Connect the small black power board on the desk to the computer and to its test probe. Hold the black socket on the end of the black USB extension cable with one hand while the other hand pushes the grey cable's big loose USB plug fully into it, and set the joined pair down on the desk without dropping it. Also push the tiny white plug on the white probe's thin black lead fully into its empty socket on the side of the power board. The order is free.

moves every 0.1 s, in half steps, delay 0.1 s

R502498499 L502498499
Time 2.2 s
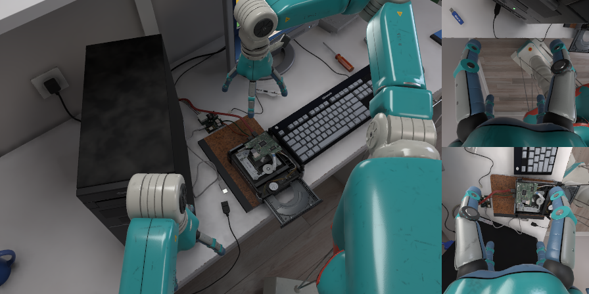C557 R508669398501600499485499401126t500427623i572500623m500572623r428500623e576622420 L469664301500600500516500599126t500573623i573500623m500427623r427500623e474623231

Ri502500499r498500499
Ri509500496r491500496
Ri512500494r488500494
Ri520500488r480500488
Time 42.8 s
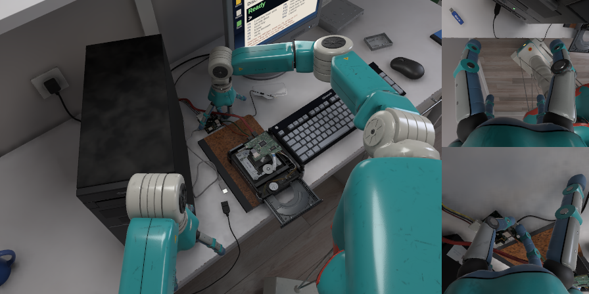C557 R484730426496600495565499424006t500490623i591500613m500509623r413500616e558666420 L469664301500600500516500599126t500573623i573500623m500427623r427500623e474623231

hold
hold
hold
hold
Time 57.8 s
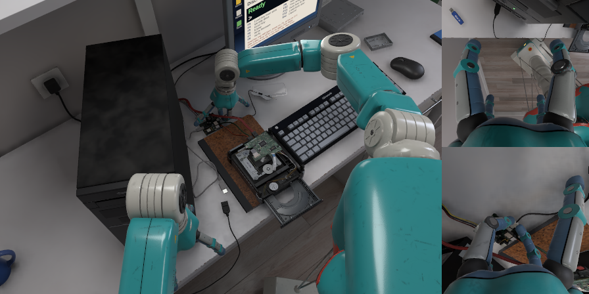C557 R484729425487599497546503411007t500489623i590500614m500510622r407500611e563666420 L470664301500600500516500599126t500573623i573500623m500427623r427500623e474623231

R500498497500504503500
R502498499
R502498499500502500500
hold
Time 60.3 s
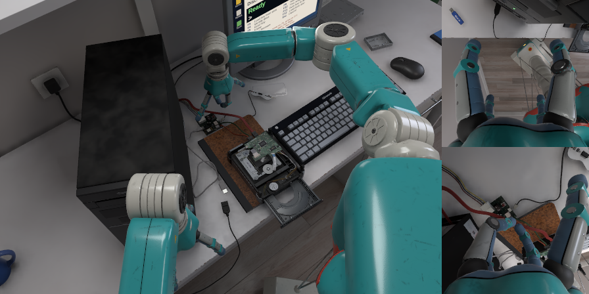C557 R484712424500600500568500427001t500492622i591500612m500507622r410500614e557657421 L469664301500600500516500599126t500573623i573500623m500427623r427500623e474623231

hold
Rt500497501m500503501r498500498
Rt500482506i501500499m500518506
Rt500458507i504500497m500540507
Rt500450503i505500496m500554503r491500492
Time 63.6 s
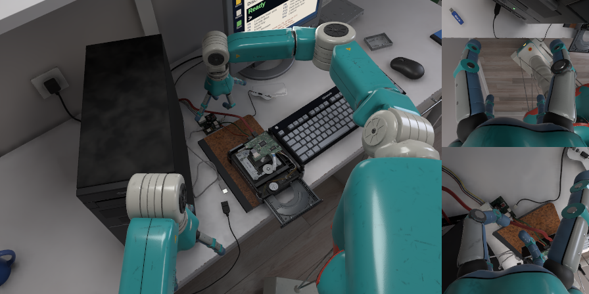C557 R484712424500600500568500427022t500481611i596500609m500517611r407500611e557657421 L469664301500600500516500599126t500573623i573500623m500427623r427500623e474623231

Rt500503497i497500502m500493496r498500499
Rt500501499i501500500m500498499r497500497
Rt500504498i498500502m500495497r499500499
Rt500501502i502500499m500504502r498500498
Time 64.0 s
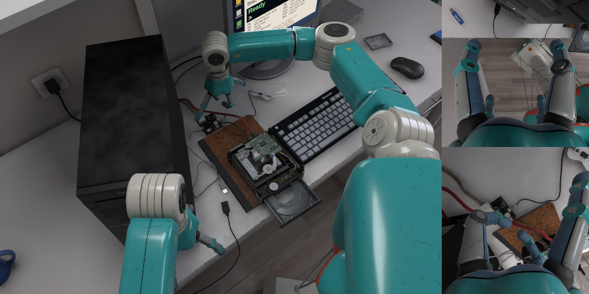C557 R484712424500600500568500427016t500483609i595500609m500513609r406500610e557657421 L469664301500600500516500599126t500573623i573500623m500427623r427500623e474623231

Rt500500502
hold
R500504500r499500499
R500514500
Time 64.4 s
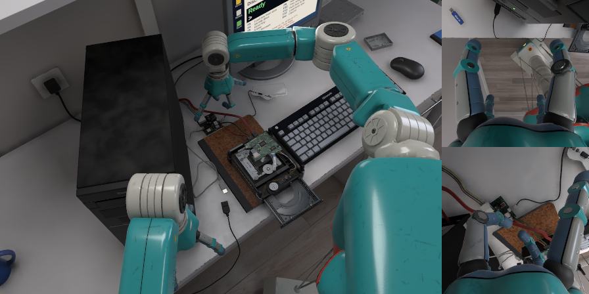C557 R484712424500600500568500427018t500484611i596500609m500516610r405500609e557657421 L469664301500600500516500599126t500573623i573500623m500427623r427500623e474623231

R503532500
R503550500i501500499
R501560502500498500500
R501562502
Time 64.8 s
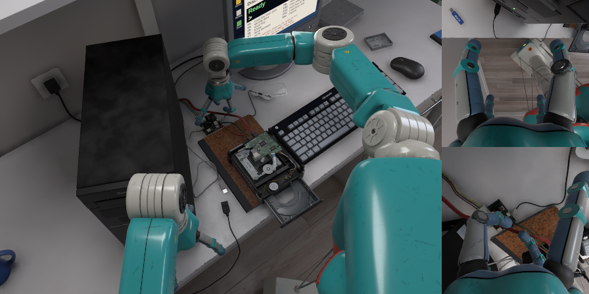C557 R484720424500600500568500427019t500484611i595500609m500516611r404500609e556661421 L469664301500600500516500599126t500573623i573500623m500427623r427500623e474623231

R503552500
R503538500
R500526500m500499500
R500518500m500498500
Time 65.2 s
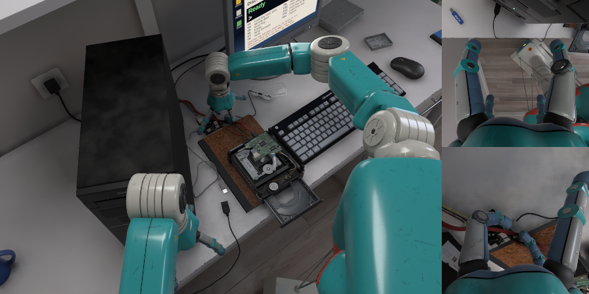C557 R484731424500600499568499427021t500484611i595500610m500518611r404500608e556666419 L470664301500600500516500599126t500573623i573500623m500427623r427500623e474623231

R501514502m500497500
R500518503
Rm500496500
hold
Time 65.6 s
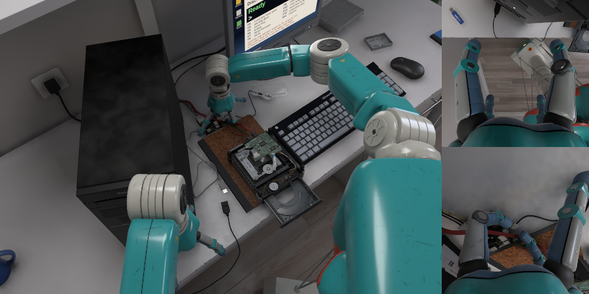C557 R484732424500600499569499427022t500484611i595500610m500519611r404500608e555667419 L470664301500600500516500599126t500573623i573500623m500427623r427500623e474623231

Rm500495500
Rm500494500
hold
Rm500493500
hold
R501512502
R500508503m500493499
R500498503
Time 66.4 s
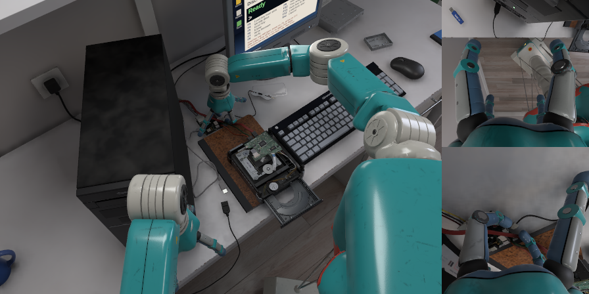C557 R484732424501600498569498427020t500484611i595500610m500517612r404500608e555667419 L470664301500600500516500599126t500573623i573500623m500427623r427500623e474623231

R500486503
R502476506t500502499i501500499m500495497
R506468510t500502500m500498499
R511478509m500500499
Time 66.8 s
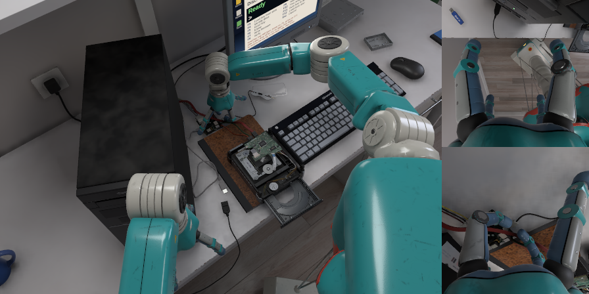C557 R484730425501600499569499427016t500484611i595500610m500513611r404500608e556665419 L469664302500600500516500599126t500573623i573500623m500427623r427500623e474623231

R509500508i502500498m500501500
R503518503m500502500
R495522497
R489516493
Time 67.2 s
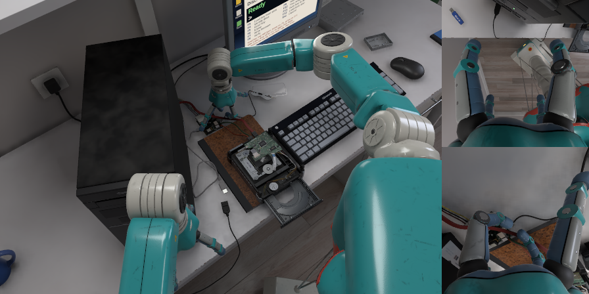C557 R486729426500600499568500427015t500485611i595500610m500513611r404500608e557664420 L470664301500600500516500599126t500573623i573500623m500427623r427500623e474623231

R490508495
R493504495
Rm500499500
Rm500498500
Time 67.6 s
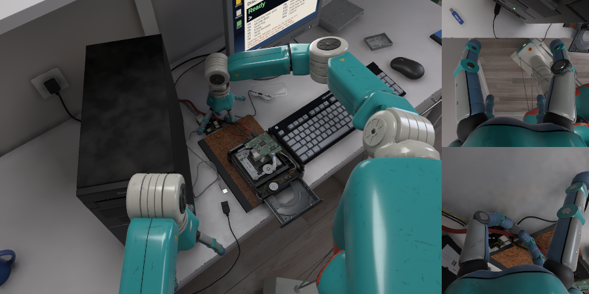C557 R484732425500600499568499427017t500485611i595500610m500516611r404500608e555666419 L470664301500600500516500599126t500573623i573500623m500427623r427500623e474623231

hold
Rm500497499
hold
R500496500
R500488500m500496499
R500476500
R500462500m500497499
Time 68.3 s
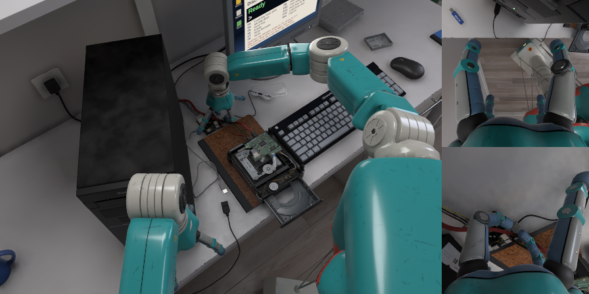C557 R484730425500600499569499427016t500485611i595500610m500515611r404500608e555666419 L469664301500600500516500599126t500573623i573500623m500427623r427500623e474623231

R501454502
R504450502e504484505
R505456503500496500500
R509468508500492500500m500501500
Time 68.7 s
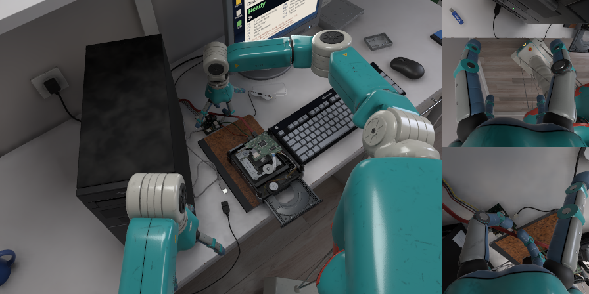C557 R484721425500600500569500427014t500485611i595500610m500513611r404500608e556662420 L469664301500600500516500599126t500573623i573500623m500427623r427500623e474623231

R511488509500490500500
R512510508500490500500m500502501
R508528506500492500500
R503540503m500501500
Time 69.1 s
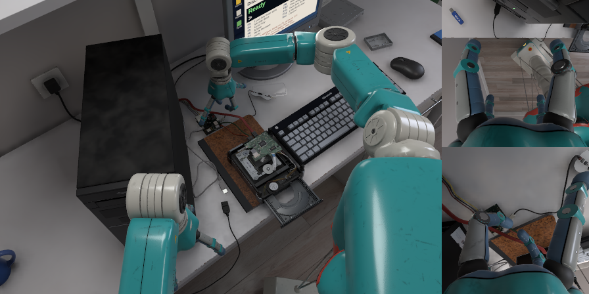C557 R486721427500600500574500432015t500486611i595500610m500514611r404500608e558660421 L469664301500600500516500599126t500573623i573500623m500427623r427500623e474623231

R497542497500504500500
R495536494500510500500
R494526492501510502500
R494516492501510502500
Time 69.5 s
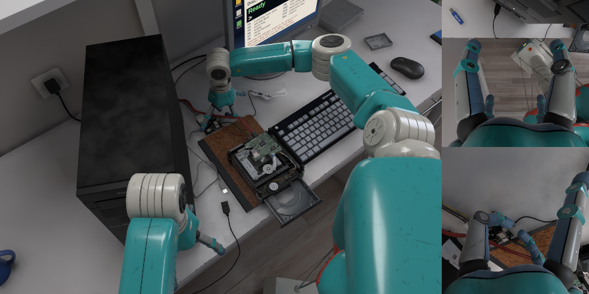C557 R485730426500600500571500429016t500486611i595500610m500515611r404500608e556665419 L469664301500600500516500599126t500573623i573500623m500427623r427500623e474623231

R494510492
R495506494500504500500
R497504497
hold
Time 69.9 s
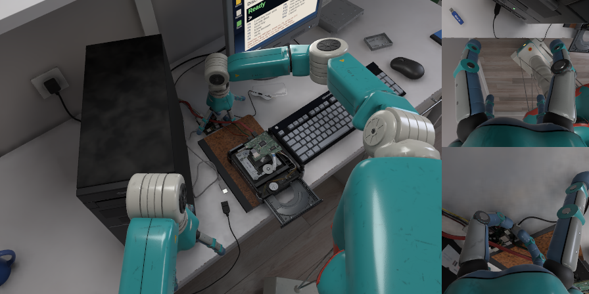C557 R483732425500600500568500427016t500486611i595500610m500515611r404500608e555667419 L469664301500600500516500599126t500573623i573500623m500427623r427500623e474623231

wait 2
R502500499
R503502500
R503506500
R500506500
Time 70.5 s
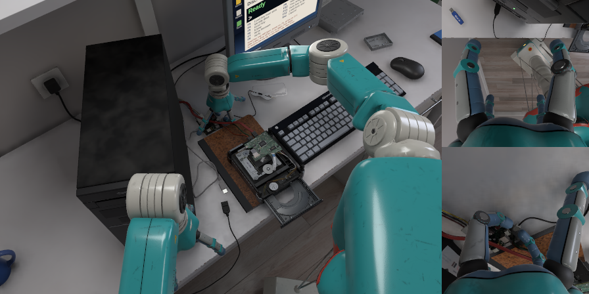C557 R483732425500600500568500427016t500486611i595500610m500515611r404500608e555667419 L469664301500600500516500599126t500573623i573500623m500427623r427500623e474623231

R500506500
hold
R503502500m500499501
Rm500500501
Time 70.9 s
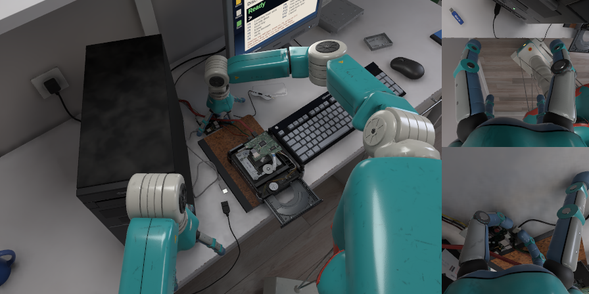C557 R483734425500600500568500427016t500486611i595500610m500514611r404500608e555668418 L469664301500600500516500599126t500573623i573500623m500427623r427500623e474623231

hold
R502498499
hold
hold
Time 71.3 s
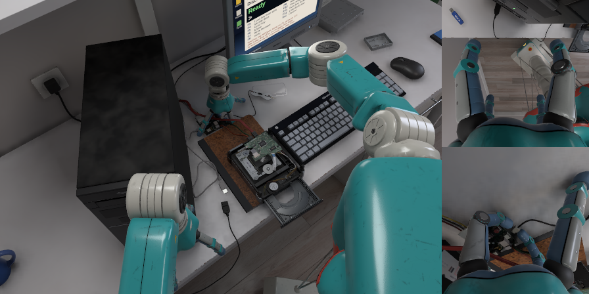C557 R483734425500600500568500427015t500486611i595500610m500513611r404500608e555668418 L469664301500600500516500599126t500573623i573500623m500427623r427500623e474623231

R502500499m500502501
hold
hold
Rt500501500i501500499m500500501
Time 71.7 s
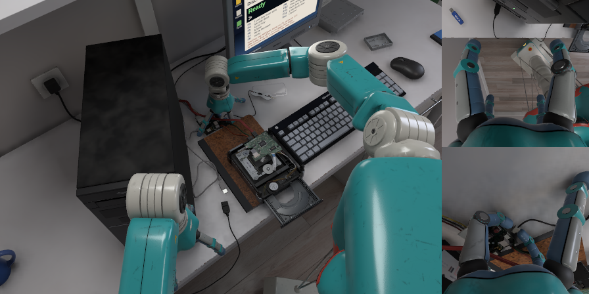C557 R483734425500600500568500427014t500486611i595500610m500513611r404500608e555668418 L469664301500600500516500599126t500573623i573500623m500427623r427500623e474623231

Rt500505500m500496500
Rm500495500
Rt500505500m500495500
Rt500505500i502500498m500495500
Rt500502499m500497498r501500501
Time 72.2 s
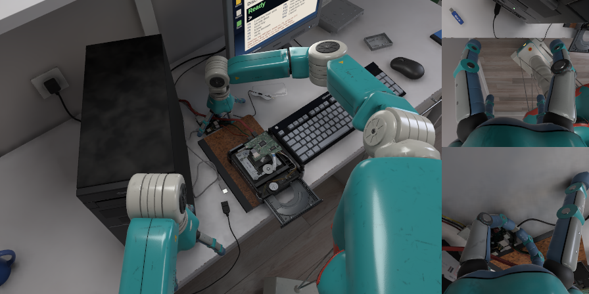C557 R484734425500600500568500427007t500490611i594500610m500510611r404500608e555668418 L470664301500600500516500599126t500573623i573500623m500427623r427500623e474623231

Rt500504497i499500501m500493496r504500504
R501502502t500505496i496500503m500492495r505500504
Ri495500504r505500504
Ri495500504r505500504
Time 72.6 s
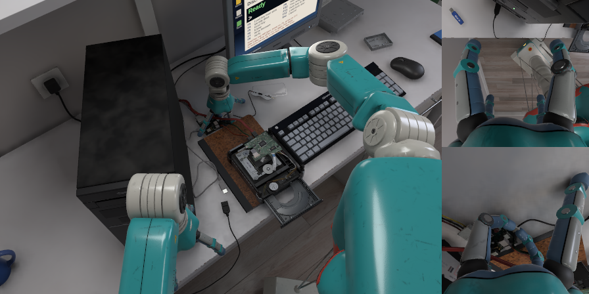C557 R484734425500600500568500427005t500491611i593500612m500509611r406500611e555668418 L469664301500600500516500599126t500573623i573500623m500427623r427500623e474623231

Ri495500504r505500504
hold
R500500500
R500498500r505500504
R500496500498500501500
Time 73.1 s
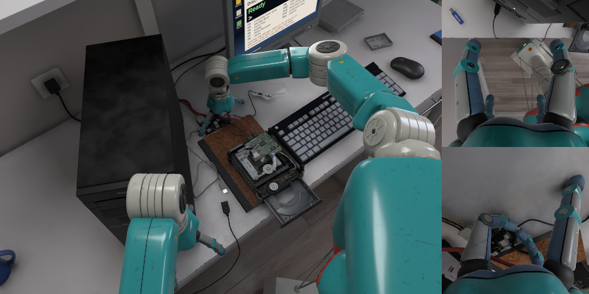C557 R483734425500600500568500427005t500491611i590500614m500509612r409500613e555668418 L470664301500600500516500599126t500573623i573500623m500427623r427500623e474623231

R500494500
R500494500497502503500
R500494500497504503500
R500496500497504503500
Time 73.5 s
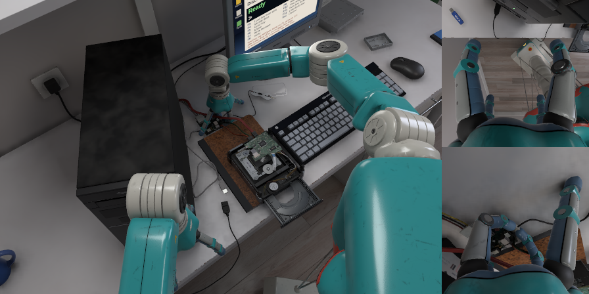C557 R483733425499600498568500427005t500491611i589500615m500509612r412500616e555668418 L469664301500600500516500599126t500573623i573500623m500427623r427500623e474623231

R499496498497504503500
R499496498497504503500
R499496498497504503500
hold
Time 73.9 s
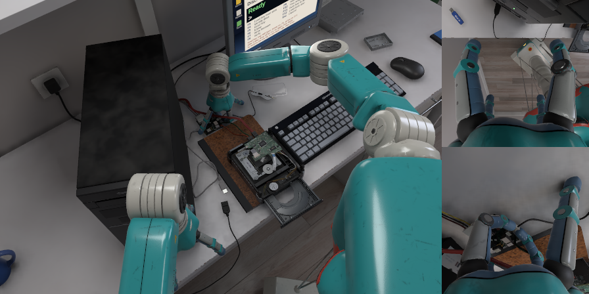C557 R483733425497600497566499425005t500491611i588500615m500509612r413500616e555668419 L469664301500600500516500599126t500573623i573500623m500427623r427500623e474623231

hold
hold
R500498497499498498500
R499496496499496496500
R497496497
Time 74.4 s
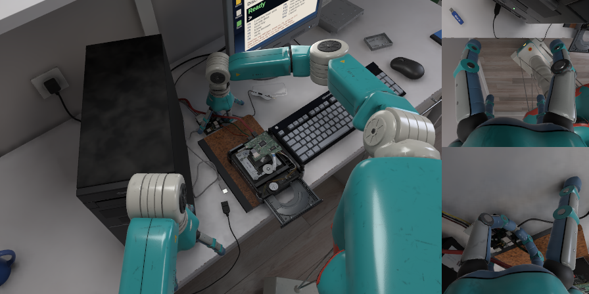C557 R483733425498600495566498425005t500491611i588500615m500509612r413500616e555668418 L470664301500600500516500599126t500573623i573500623m500427623r427500623e474623231

hold
hold
hold
hold
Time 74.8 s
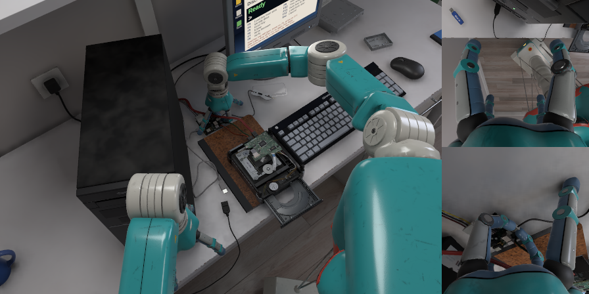C557 R482732424499600495566497425005t500491611i587500616m500509612r413500616e554668418 L469664301500600500516500599126t500573623i573500623m500427623r427500623e474623231

R500498500
R497496500
hold
hold
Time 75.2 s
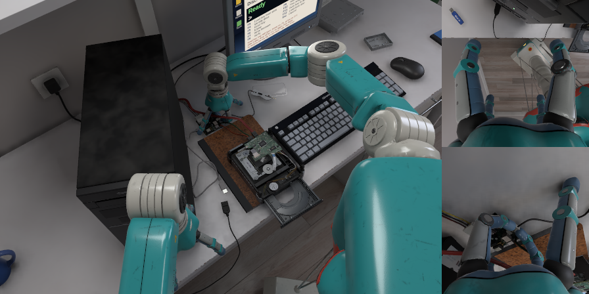C557 R482732424499600495566497425005t500491611i587500616m500509612r413500616e554668418 L470664301500600500516500599126t500573623i573500623m500427623r427500623e474623231

hold
hold
R502498499502500499500
R502500499
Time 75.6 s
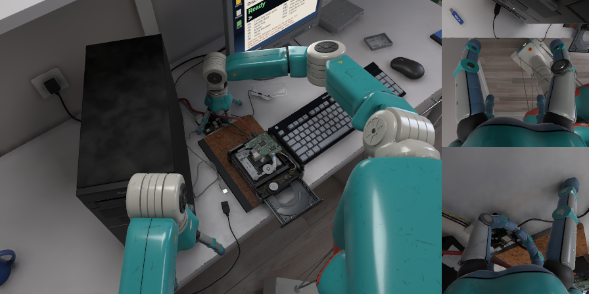C557 R482732424499600495566497425005t500491611i587500616m500509612r413500616e554668418 L469664301500600500516500599126t500573623i573500623m500427623r427500623e474623231

hold
R500498500500500497500
R500500500
hold
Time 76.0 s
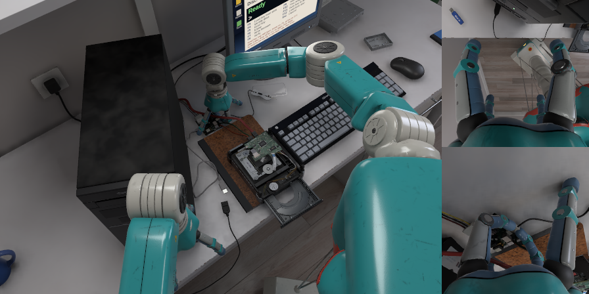C557 R482733424501600496566497425005t500491611i587500616m500509612r413500616e553668418 L469664301500600500516500599126t500573623i573500623m500427623r427500623e474623231

hold
R502498499502500499500
hold
hold
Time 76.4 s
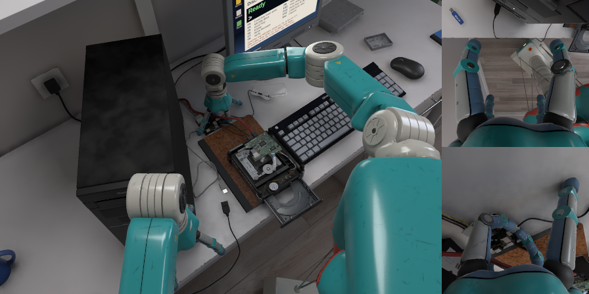C557 R482733424501600497567497425005t500491611i587500616m500509612r413500616e552668418 L469664301500600500516500599126t500573623i573500623m500427623r427500623e474623231

hold
R500498500
hold
R499498498
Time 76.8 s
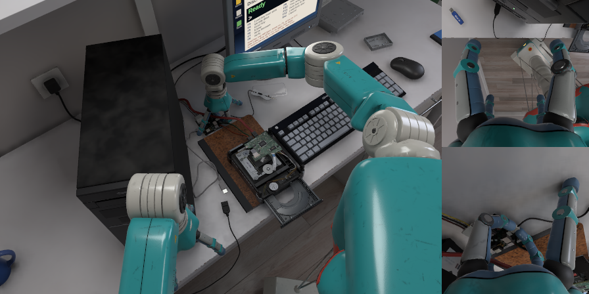C557 R482733424502600497567497425005t500491611i587500616m500509612r413500616e552668418 L469664301500600500516500599126t500573623i573500623m500427623r427500623e474623231

hold
hold
R500498500
hold
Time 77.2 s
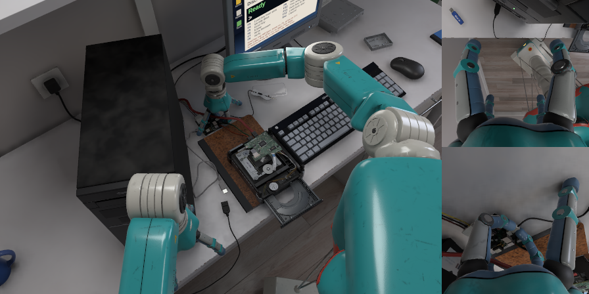C557 R482733424502600497567497425005t500491611i587500616m500509612r413500616e552668418 L470664301500600500516500599126t500573623i573500623m500427623r427500623e474623231

hold
hold
R498498501
hold
hold
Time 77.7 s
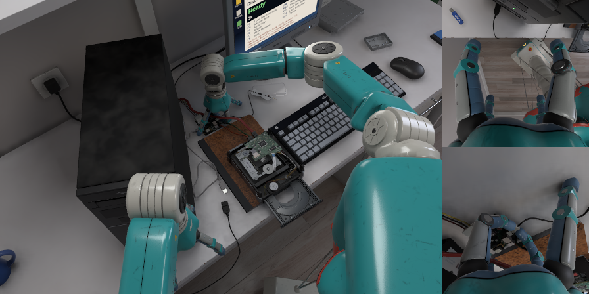C557 R481733424501600497567497425005t500491611i587500616m500509612r413500616e552668417 L470664301500600500516500599126t500573623i573500623m500427623r427500623e474623231

hold
R503498500
hold
R500498500
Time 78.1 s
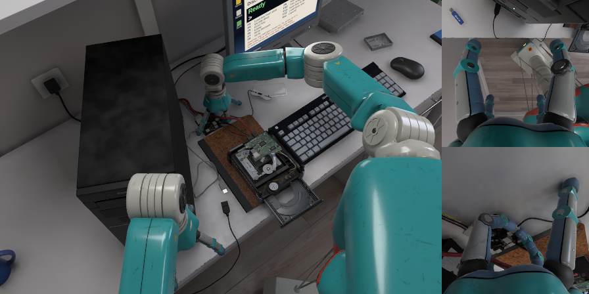C557 R481733425501600497567497425005t500491611i587500616m500509612r413500616e552668417 L469664301500600500516500599126t500573623i573500623m500427623r427500623e474623231

R499498498
R499498498
R497498497
hold
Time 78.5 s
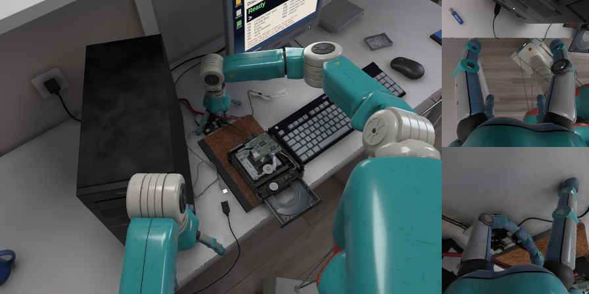C557 R481733424502600497567497425005t500491611i587500616m500509612r413500616e552668417 L470664301500600500516500599126t500573623i573500623m500427623r427500623e474623231

R499498498
hold
hold
hold
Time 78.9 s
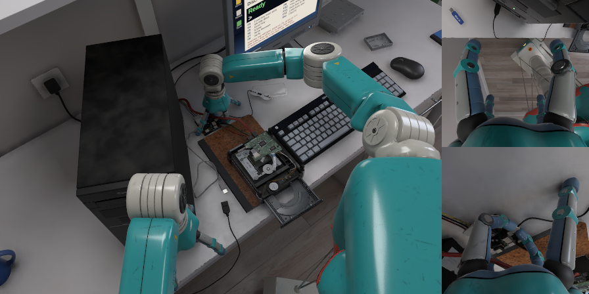C557 R481733424501600497567497425005t500491611i587500616m500509612r413500616e551668417 L470664301500600500516500599126t500573623i573500623m500427623r427500623e474623231

R500500500
R498500501
R498498501
hold
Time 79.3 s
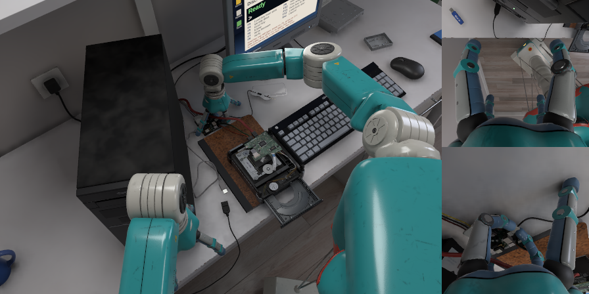C557 R481733424501600497567497425005t500491611i587500616m500509612r413500616e551669417 L470664301500600500516500599126t500573623i573500623m500427623r427500623e474623231

hold
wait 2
R499498498
hold
R497498497
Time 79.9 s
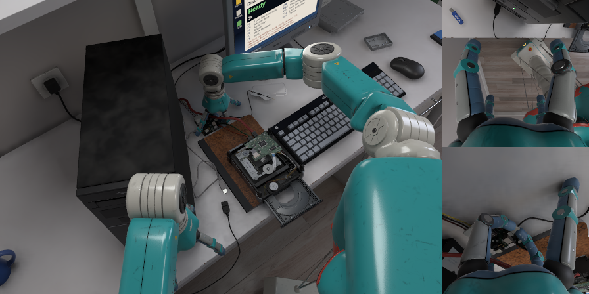C557 R480733424501600497567497425005t500491611i587500616m500509612r413500616e551669417 L470664301500600500516500599126t500573623i573500623m500427623r427500623e474623231

hold
hold
hold
hold
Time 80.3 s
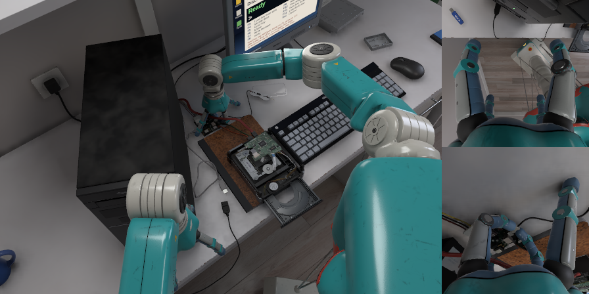C557 R480733424501600497567497425005t500491611i587500616m500509612r413500616e551669417 L470664301500600500516500599126t500573623i573500623m500427623r427500623e474623231

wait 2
R497498497
R496498495
R496498495
R496498495
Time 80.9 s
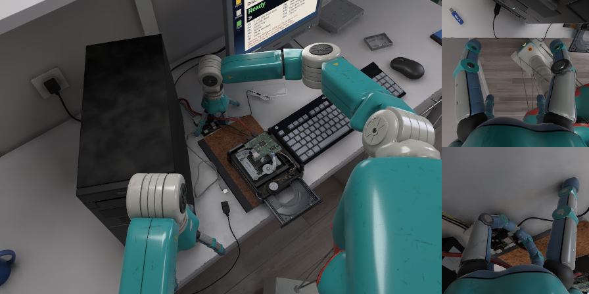C557 R480733424501600497567497425005t500491611i587500616m500509612r413500616e550669417 L470664301500600500516500599126t500573623i573500623m500427623r427500623e474623231

R495498494
R495498494
R496498495
R496498495
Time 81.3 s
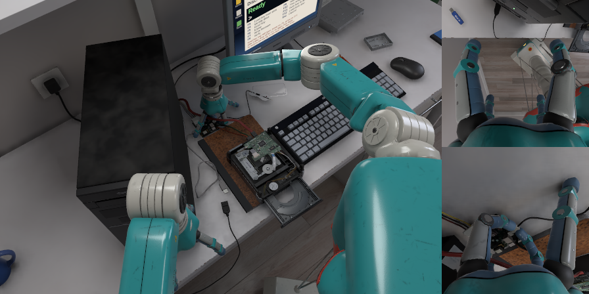C557 R479733423502600497567497425005t500491611i587500616m500509612r413500616e549669417 L470664301500600500516500599126t500573623i573500623m500427623r427500623e474623231

hold
hold
hold
hold
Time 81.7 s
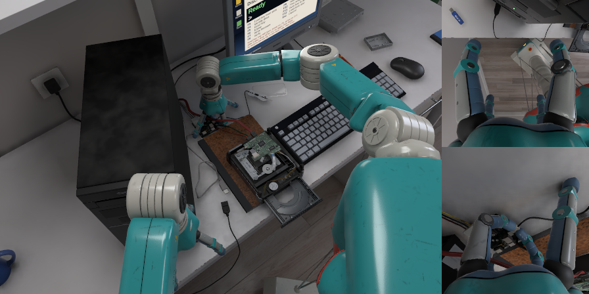C557 R479733422502600497567497425005t500491611i587500616m500509612r413500616e549669416 L470664301500600500516500599126t500573623i573500623m500427623r427500623e474623231

R497498497t500506496m500490493
R496498495t500507495i499500501m500489492r501500501
Ri498500501
R496498495
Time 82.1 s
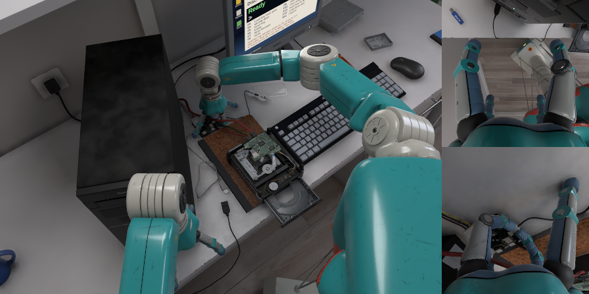C557 R478733422502600497567497425004t500492611i587500616m500509611r414500617e549669416 L470664301500600500516500599126t500573623i573500623m500427623r427500623e474623231

Rr501500501
R498498494i496500502
hold
R496500495i495500503
